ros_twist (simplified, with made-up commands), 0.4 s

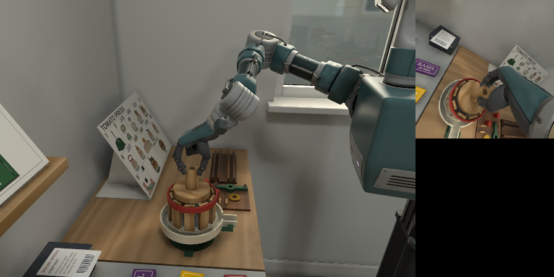R 493 54 219, 2 0 -100, 100 0 2, 24, tips 15 28 124, 23 66 125, 6 68 125, -10 42 56, -22 42 51. Base. Camera 292 682 609, 23 -88 -42, -97 -26 2

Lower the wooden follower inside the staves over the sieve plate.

twist: {linear: {x: -0.002, y: 0.001, z: -0.109}, angular: {x: 0.00, y: 0.00, z: 0.00}}
gripper: {position: 0.009}
thumb: {thumb_x: 0.000, thumb_y: 0.000, thumb_z: 0.000}
index: {index_x: 0.000, index_y: 0.000, index_z: 0.000}
middle: {middle_x: 0.000, middle_y: 0.000, middle_z: 0.000}
ring: {ring_x: 0.000, ring_y: 0.000, ring_z: 0.000}
little: {little_x: 0.000, little_y: 0.000, little_z: 0.000}
cmd_vel: {linear: {x: 0.000, y: 0.000}, angular: {z: 0.000}}
